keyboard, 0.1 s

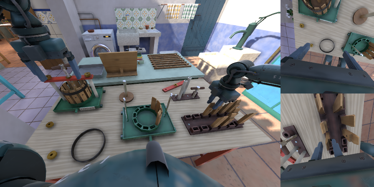R 391 388 331, 1 100 -1, 14 -1 -99, 31. L -293 189 295, -1 100 -2, 99 2 14, 110. Base. Head 7 43. Camera 509, 0 68 73, 100 0 0

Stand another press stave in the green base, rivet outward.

-
